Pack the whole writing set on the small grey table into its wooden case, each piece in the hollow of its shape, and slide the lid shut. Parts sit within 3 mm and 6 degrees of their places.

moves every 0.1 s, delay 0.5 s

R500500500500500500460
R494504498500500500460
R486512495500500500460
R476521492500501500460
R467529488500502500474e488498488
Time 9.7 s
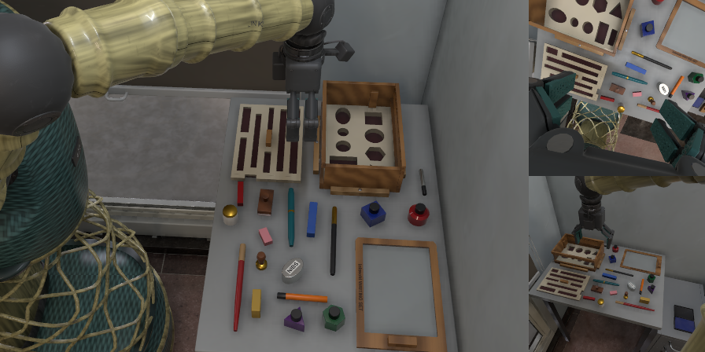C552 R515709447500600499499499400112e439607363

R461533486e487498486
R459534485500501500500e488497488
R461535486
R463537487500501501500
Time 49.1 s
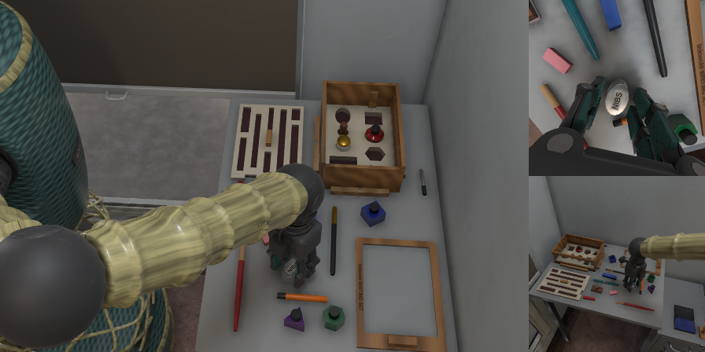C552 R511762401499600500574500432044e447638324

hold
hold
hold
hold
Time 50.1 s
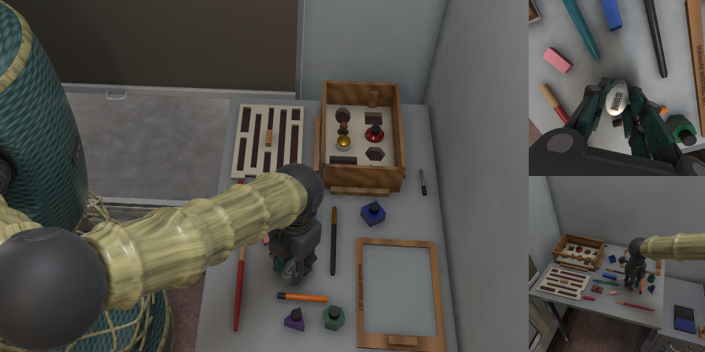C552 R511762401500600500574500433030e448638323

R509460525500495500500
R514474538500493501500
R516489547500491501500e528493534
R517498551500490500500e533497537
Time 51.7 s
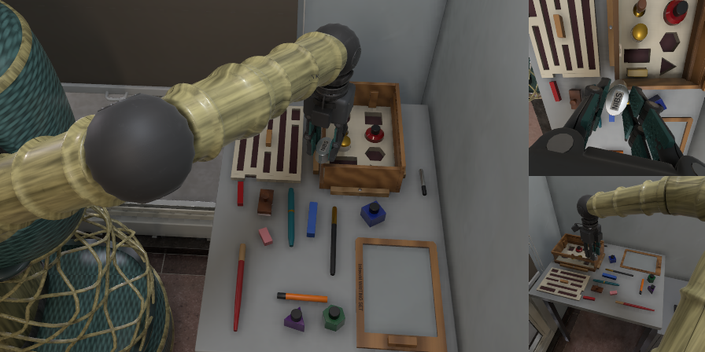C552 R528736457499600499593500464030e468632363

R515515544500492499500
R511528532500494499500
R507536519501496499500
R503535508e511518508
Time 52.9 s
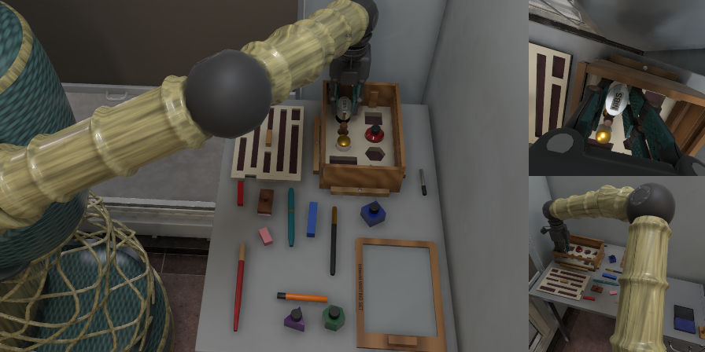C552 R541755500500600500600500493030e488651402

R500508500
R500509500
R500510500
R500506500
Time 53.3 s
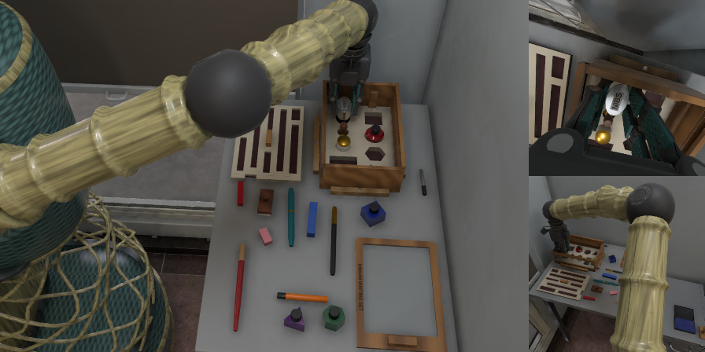C552 R541755500500600500600500493030e488652402

R500502500
hold
hold
R500500500500500500510
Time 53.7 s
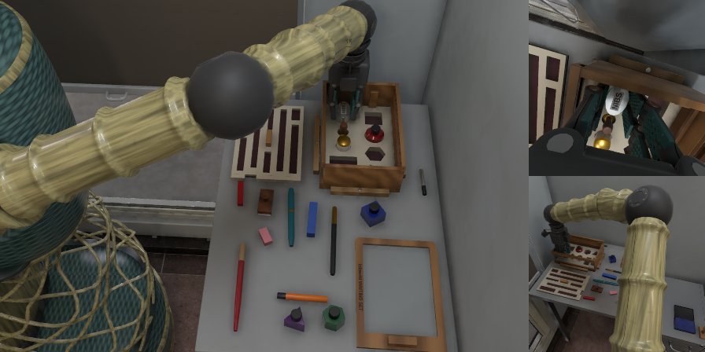C552 R541760500500600500600500493030e489653403

R499500500500500500505
hold
hold
hold
hold
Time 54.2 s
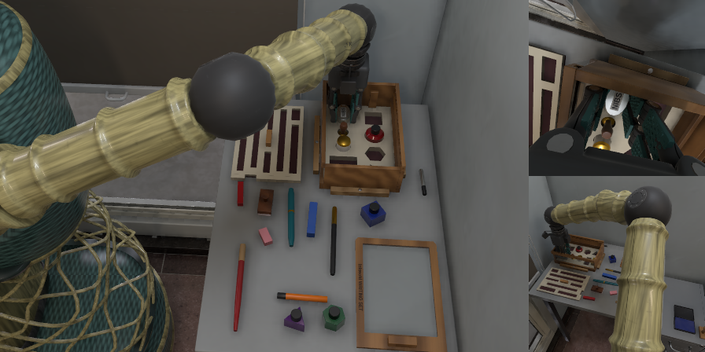C552 R541761500500600500600500493030e489654403

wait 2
R500491500
R500480500
R500467499e494488495
R497458497e491483491
R490458488e487478483
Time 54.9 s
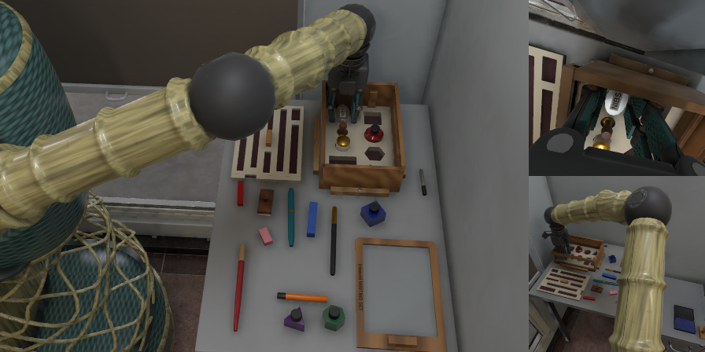C552 R541761500500600500600500493035e489654403

R482464477500500501493e484475473
R474478467e483478465
R470492461500501500500e482481460
R468500459e482485459
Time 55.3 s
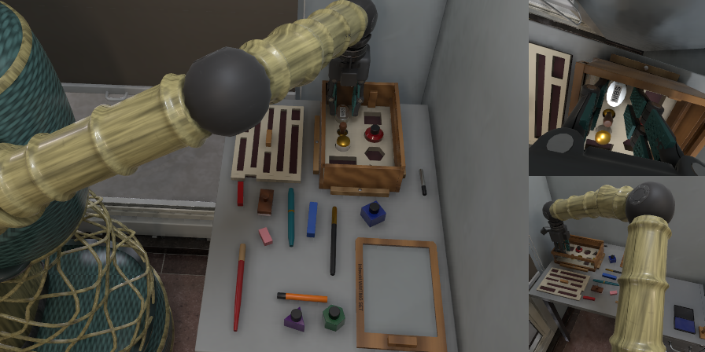C552 R541753500500600500600500493035e487650402

R467500459499501501500e481486459
R467501459499501501500e480488460
R468502459e479490460
R468502458500501501500e478491460
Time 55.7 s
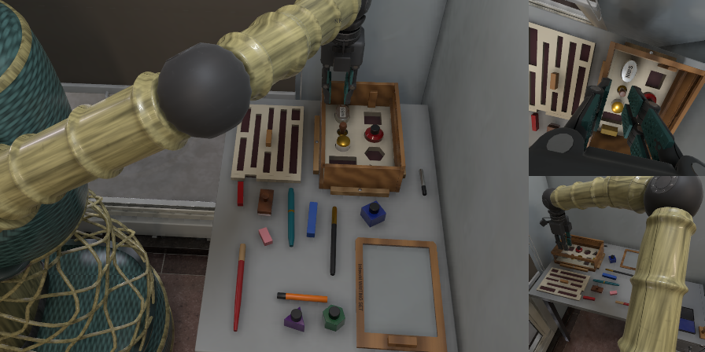C552 R534738491500600500600500493028e480640390

R467502458e477492460
R468504459500501501500e476495461
R469508461499501500500e478498464
R474519467499501501500
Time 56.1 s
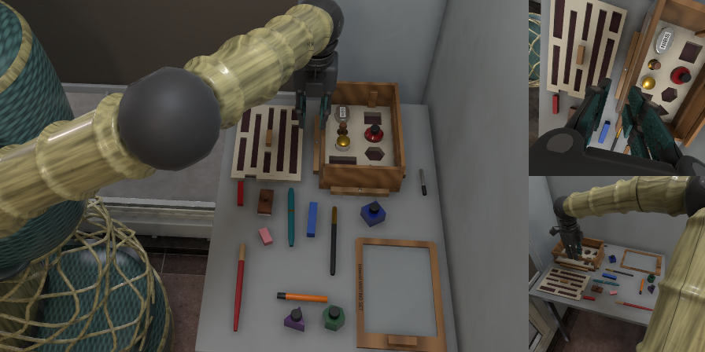C552 R521738472500600500600500491028e472633372

R481529476
R490531486
R496524495
R498512499e505505501
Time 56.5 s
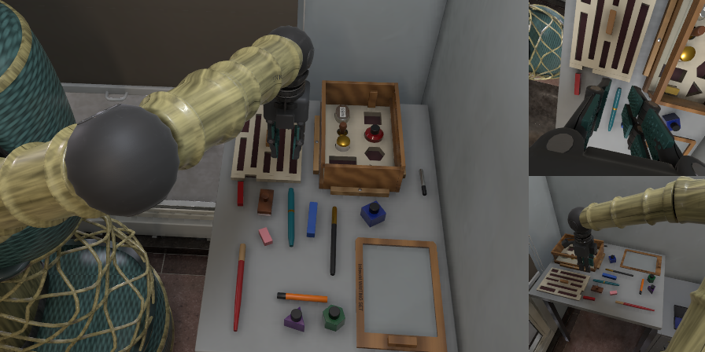C552 R507739454500600500599500490028e462630354

R499504500e502503499
Re500501500
hold
hold
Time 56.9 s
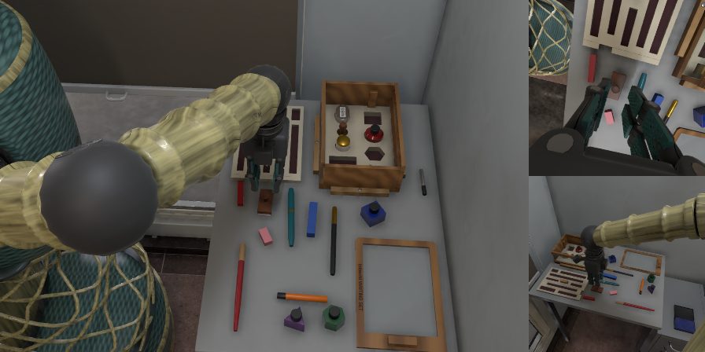C552 R499749442499600500599501489028e459632345

hold
R500509500
R500519501
R501520501
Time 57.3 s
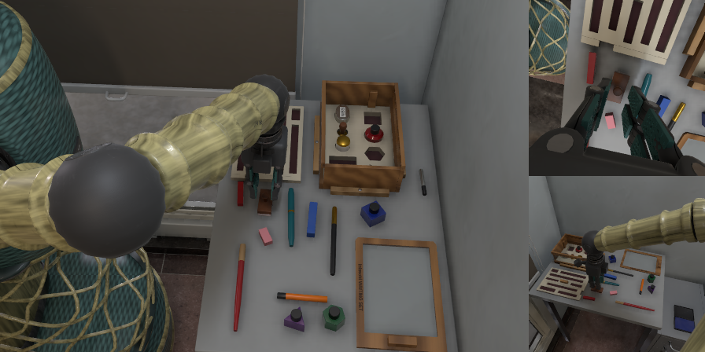C552 R498752442499600499599501489028e460633345

R501514501500500499500e508506503
R499507500
R499503500
hold
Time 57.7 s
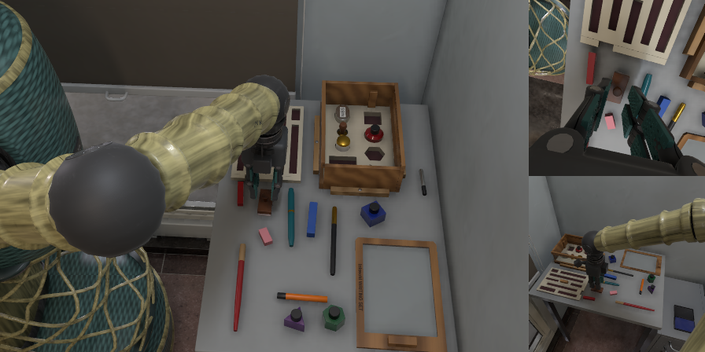C552 R498754442499600499599501489028e461633346

hold
R500499500500500500472
hold
hold
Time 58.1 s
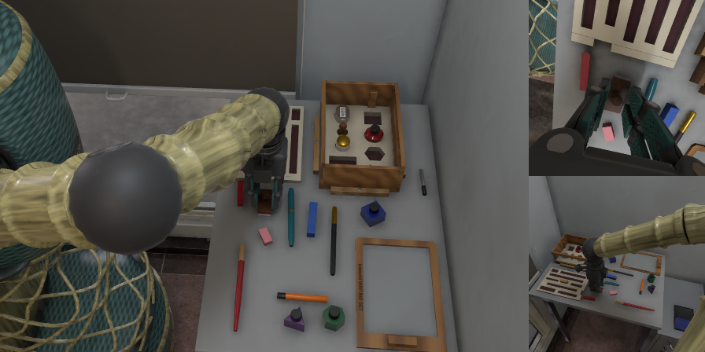C552 R498760442500600499599500489028e464636348

hold
hold
hold
hold
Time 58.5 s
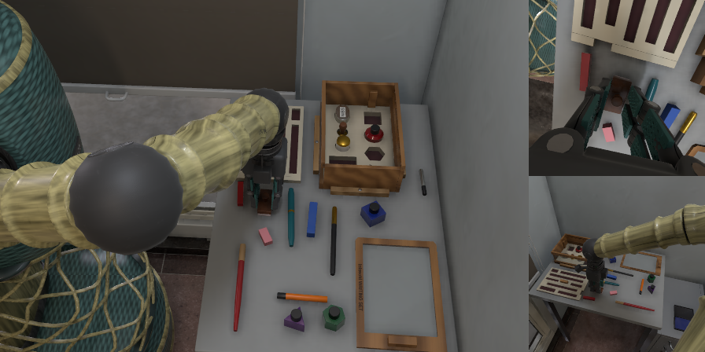C552 R498761442500600499599500489026e464636348

hold
R500492500
R500482500
R500468500
R501457501500501500500e481487490
R506454504500506500500e483487495
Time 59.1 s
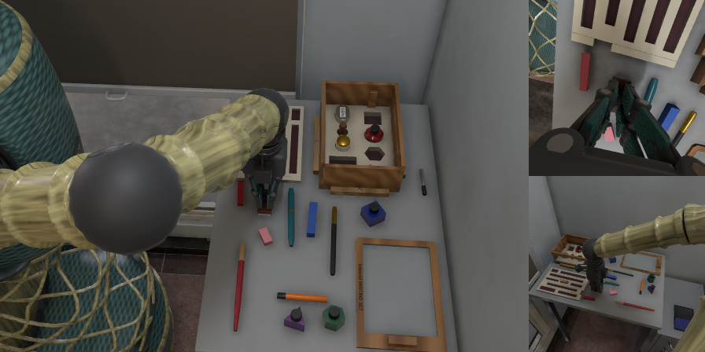C552 R498761442500600499599500489010e464636348

R512458507500513500500e487485504
R519471512500520501500e496485516
R525484515500526501500e503487525
R528494516500528500500e507489530
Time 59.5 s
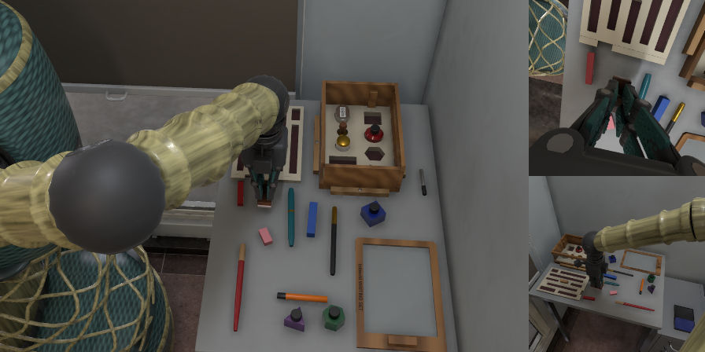C552 R499750442500600499599500489010e460632346

R527497516500529499500e507491531
R527497516500529499500e507491531
R527498515500529499500e507492532
R527498515500529500500e507494532
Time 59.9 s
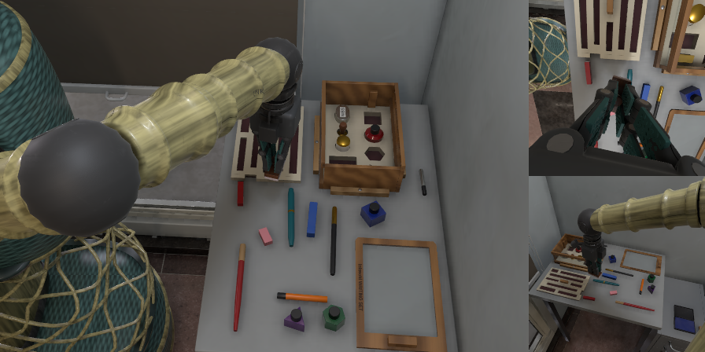C552 R505735446499600500594501466010e455626347

R527498516500529500500e507495532
R527497516500529499500e506496533
R527497516500529499500e506496533
R527498515500528499500e506498532
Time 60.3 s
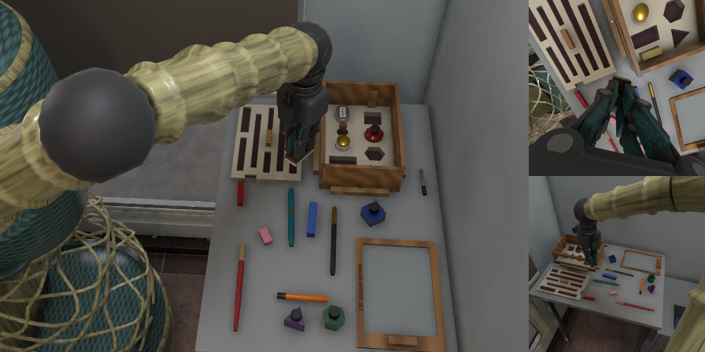C552 R517733453499600500570500429010e458622361

R525501514500526499500e507500531
R519513511500521500500
R513525508500514500500
R507535504500507499500
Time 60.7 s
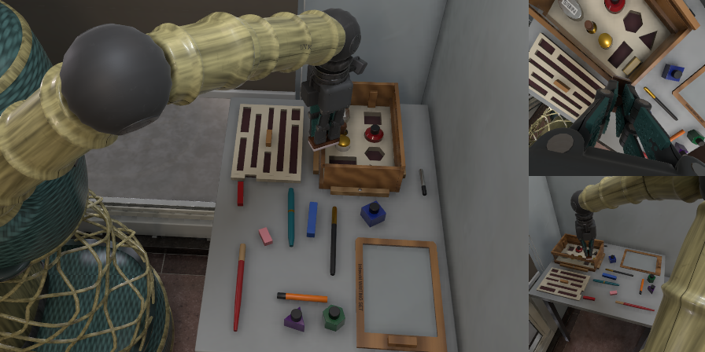C552 R529732460499600499532500405010e461620375

R502538501500502499500e513513508
R499533500e513513503
R499525499
R499513500
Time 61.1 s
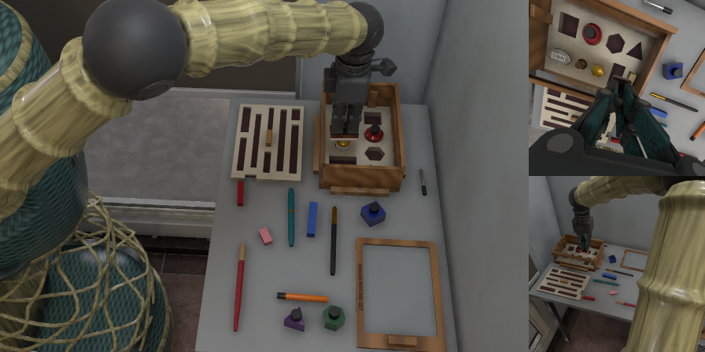C552 R538736466499600499497499400010e464620389

hold
R500499500
hold
hold
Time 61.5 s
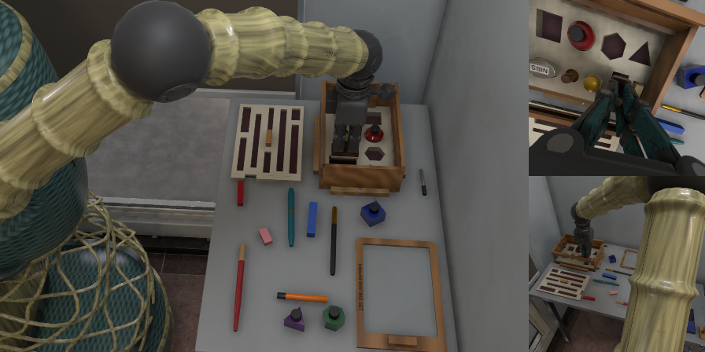C552 R539751467500600499493499400010e470626393

R500502500
R500506500
R500508500
R499508500
R499509500
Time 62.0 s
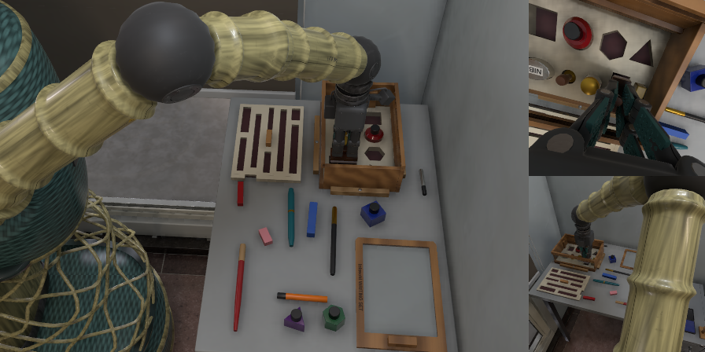C552 R539753467500600499493499400010e471627394

R500510500
R500507501
hold
hold
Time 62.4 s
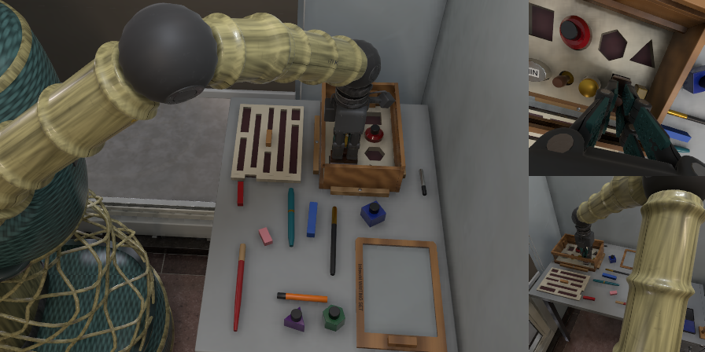C552 R539755466500600499493499400010e472628395

hold
R500500500500500500510
R500500500500500500509
hold
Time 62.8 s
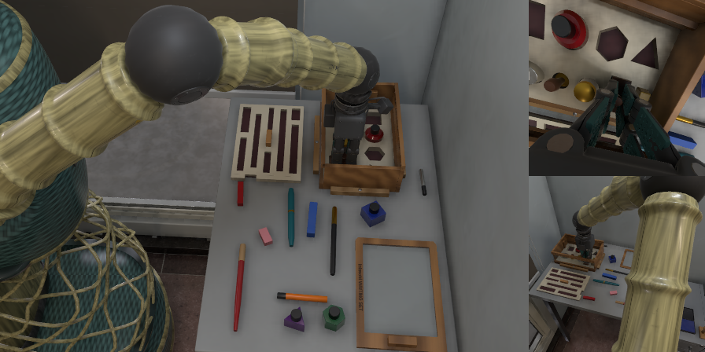C552 R539759466500600499493499400010e473629396

hold
hold
hold
hold
hold
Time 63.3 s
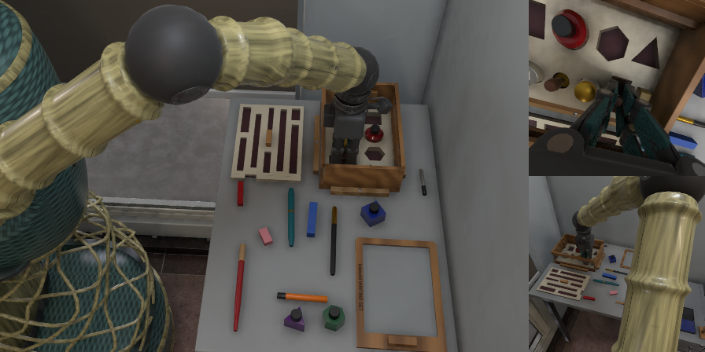C552 R539759467500600499493499400010e473629396

R500491500
R501481499
R500468495e489489488
R498461489e484486481
R496466474e482484473
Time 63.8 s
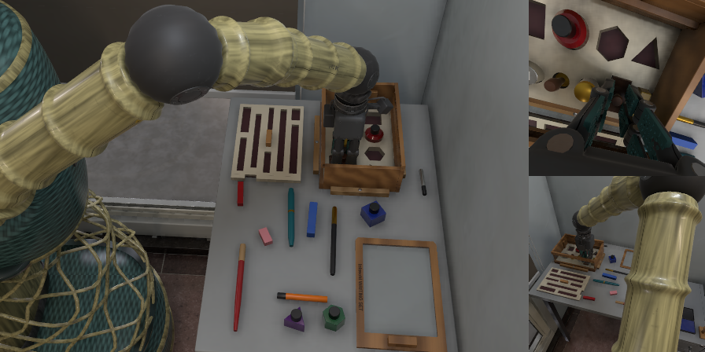C552 R539759467500600499493499400019e473629396

R494477461500500500513e482487467
R493488453e483491463
R493496450e484495462
R492500449e485497463
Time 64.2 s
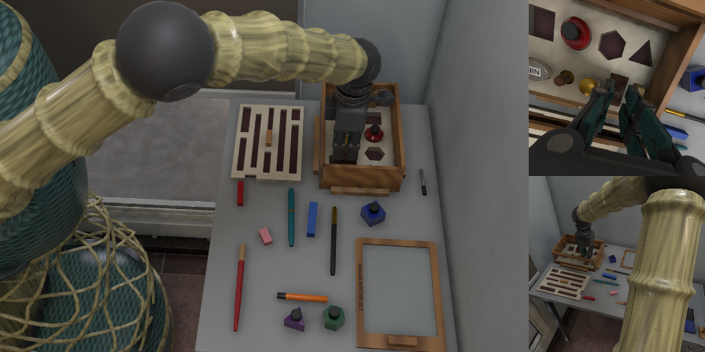C552 R539751466500600499493499400019e470626393

R492500449e484497464
R492500450e483499465
R493500450e483500465
R493500449e482501465
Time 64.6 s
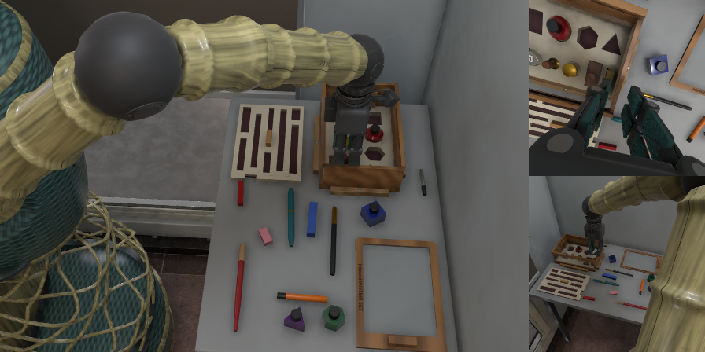C552 R538740450500600500493500400033e462620379

R492499449e481501466
R492500450e480503467
R492500450e480504467
R493500449e479505468
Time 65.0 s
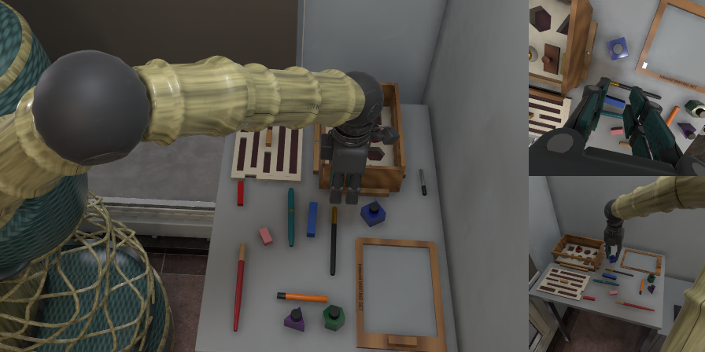C552 R535740428500600500493500400032e455619362

R493502451e480506470
R493511457e486509475
R495520465e494510481
R497524479e502510490
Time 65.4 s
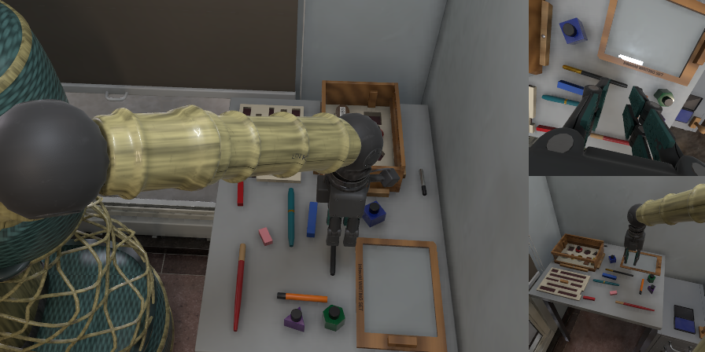C552 R532740405500600500493500400032e447620346

R499521492e507507497
R499512498
hold
R500500501
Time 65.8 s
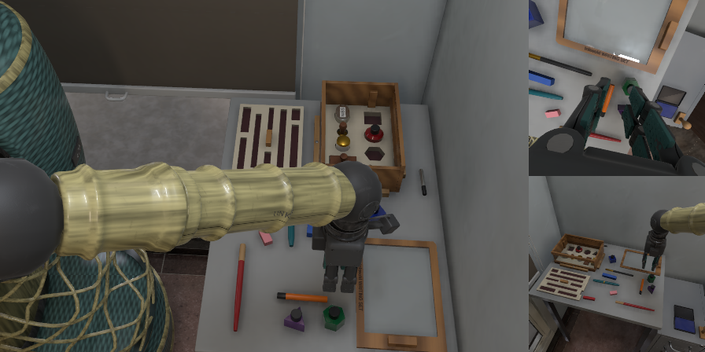C552 R529742383500600500493500400032e439623332

hold
R500500501
hold
R499499501
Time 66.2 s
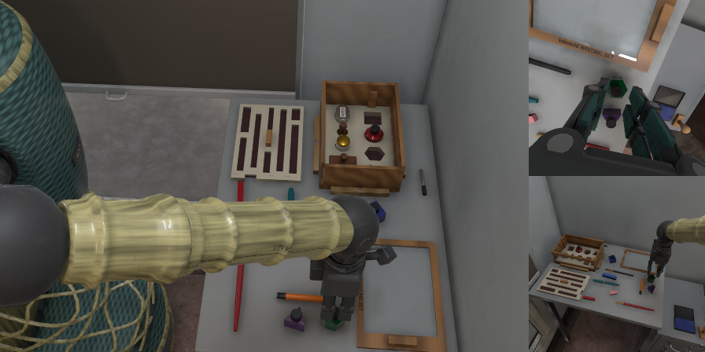C552 R529751377500600500493500400032e440627329

hold
R500499501
hold
hold
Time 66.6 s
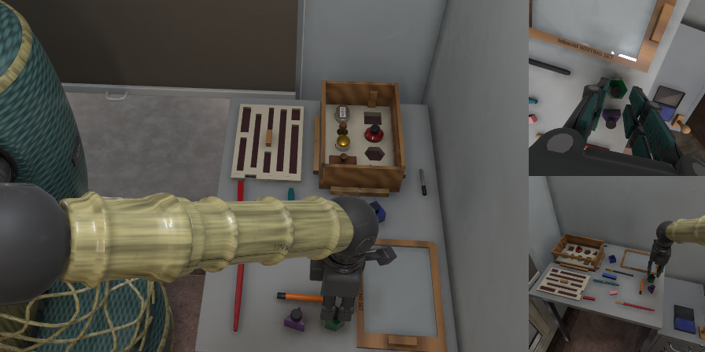C552 R529751377500600499493499400032e441627329

hold
R500509501
R500518500500501500500
R500519500
R500514500
R499507500
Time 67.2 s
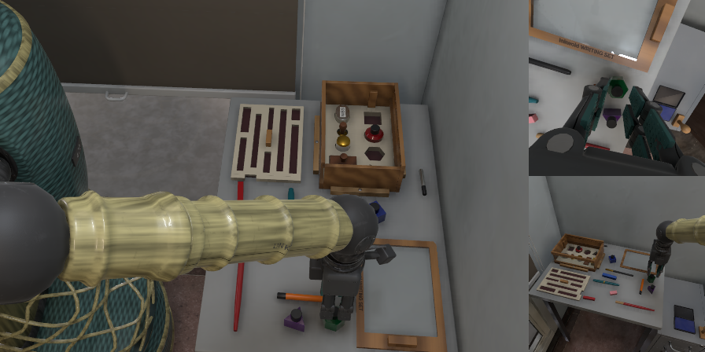C552 R529751377500600499493499400032e440626329

hold
R500500501
R500500501500500500468
hold
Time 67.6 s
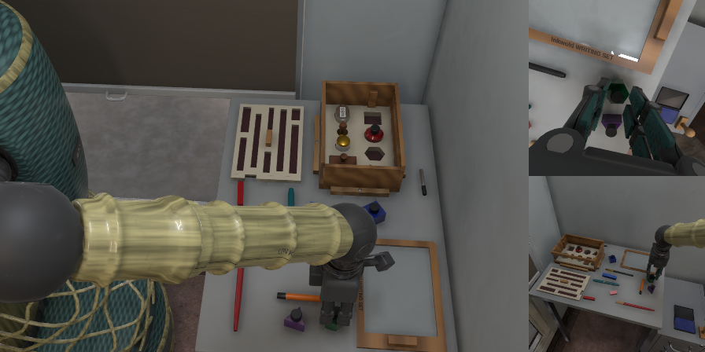C552 R529757377500600499492499400032e443628330

hold
hold
hold
hold
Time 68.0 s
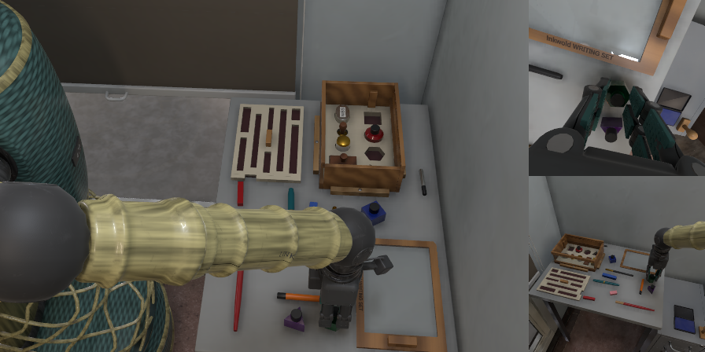C552 R529759378500600499492499400032e444628330

R500490500e495500496
R500479500
R499465500
R500454504e481486499
R504453515500498501500e488487506
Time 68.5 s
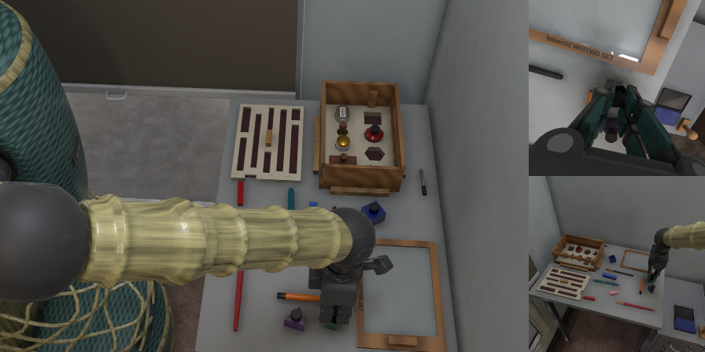C552 R529759378500600499492499400016e445629331

R509461527500497501500e500488516
R514477540500497500500e513491524
R516492549500496500500e524495530
R517500552500496500500e528499533
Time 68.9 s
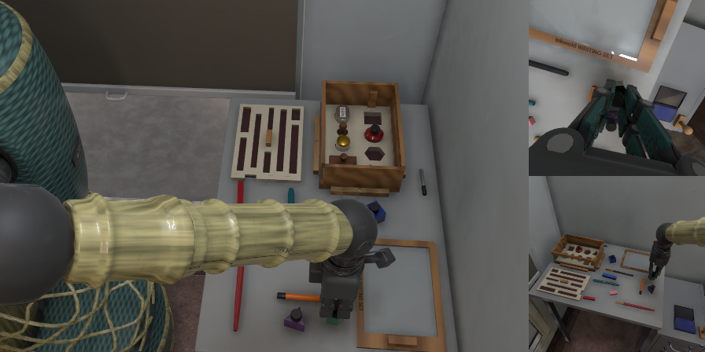C552 R529750377500600500492500400016e440626329

R517502552500496500500e528501533
R516502552501496499500e527502533
R516502552501496499500e526503533
R517503552500496500500e526505534
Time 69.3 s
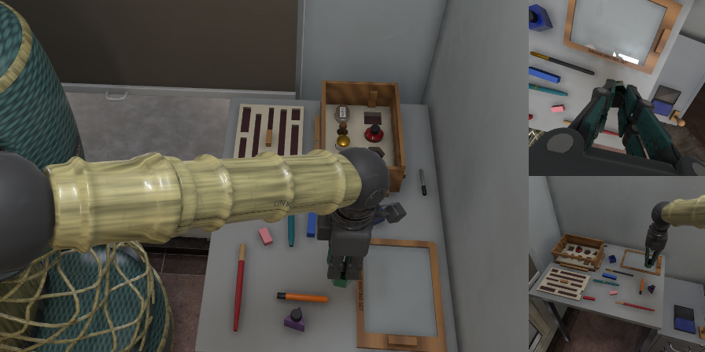C552 R532734388499600500496500400016e439621335

R517503551500496500500e525507535
R517502551501496499500e523507535
R517502551501495499500e522508536
R516502552500495499500e522510537
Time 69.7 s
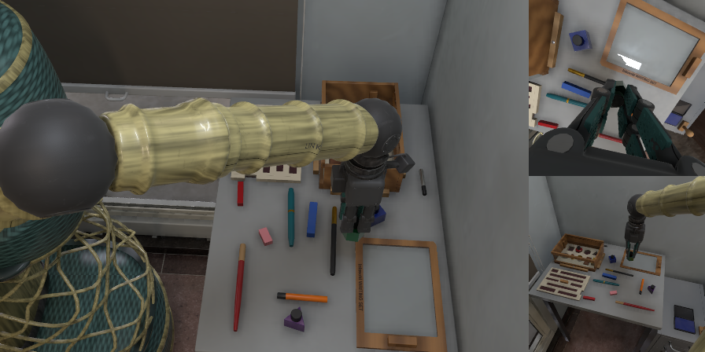C552 R539734411499600499502499400016e451621351

R517503552500496500500
R517504551501496500500
R516507549501496499500
R513518541500497499500e519518531
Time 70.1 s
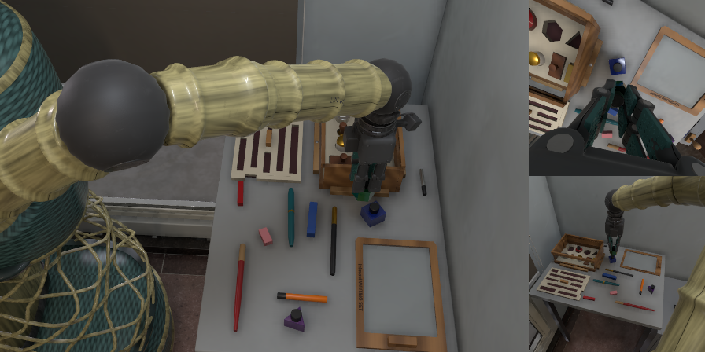C552 R546735434499600499508499400016e462623367

R510529532500497499500
R506531517
R502525506
R500513501
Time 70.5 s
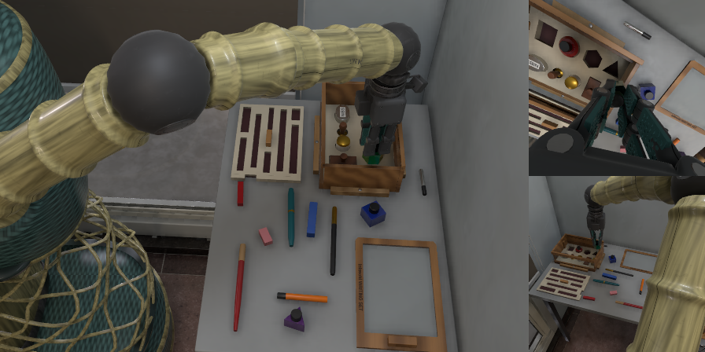C552 R553737460499600499516499401016e473630389

R500504499
hold
hold
hold
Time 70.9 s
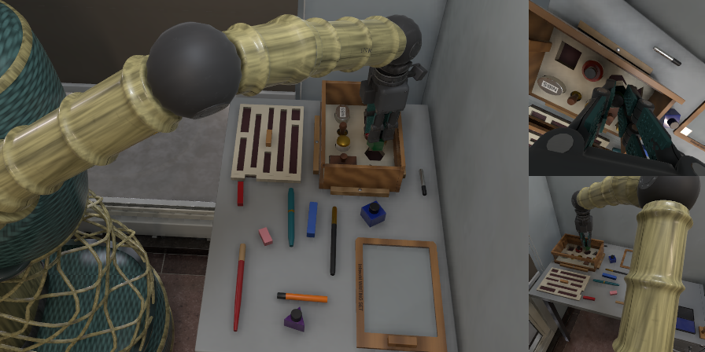C552 R556748472499600499519499402016e479637397

hold
R500500500
hold
hold
R500503500
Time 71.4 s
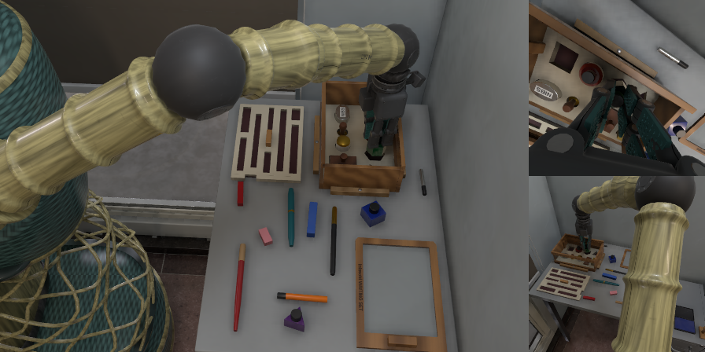C552 R557751472500600499519499402016e479638397

R499506500
R499508500
R499509500
R500510500
R500510500
R500506500
R500502500500501500500
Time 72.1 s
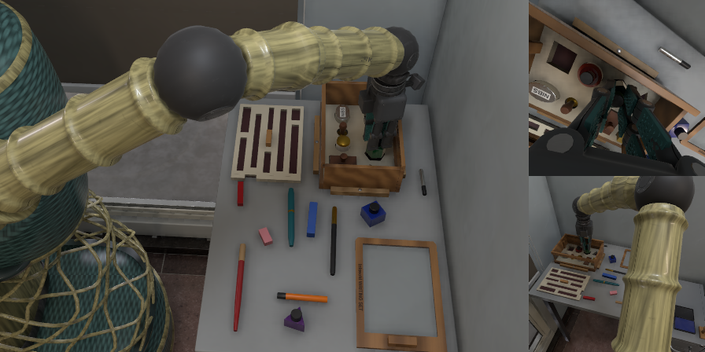C552 R556753472500600499519499402016e480639398

hold
hold
R500500500500500500510
R500500500500500500507
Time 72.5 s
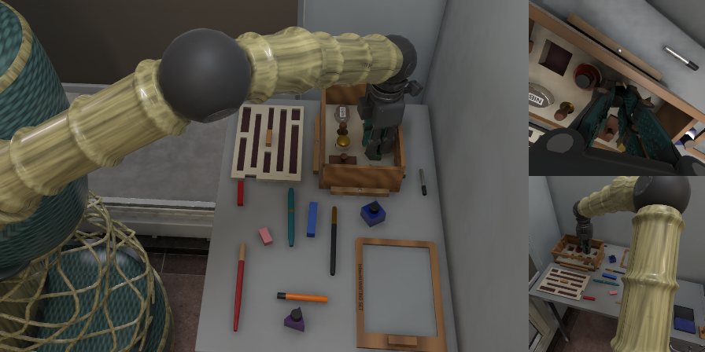C552 R556757472500600499519499402016e481640399

hold
hold
hold
hold
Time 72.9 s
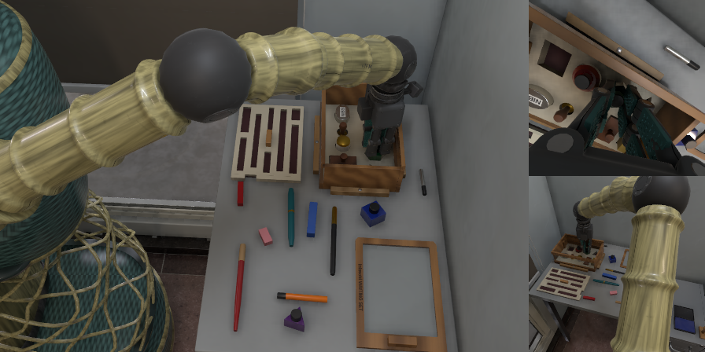C552 R556757472500600499518500402016e481640399

R500491500e499499496
R500481499
R498469494500499500500
R494463488500497500509
R487469475500495500500e483481472
R481480462500494500500e482483461
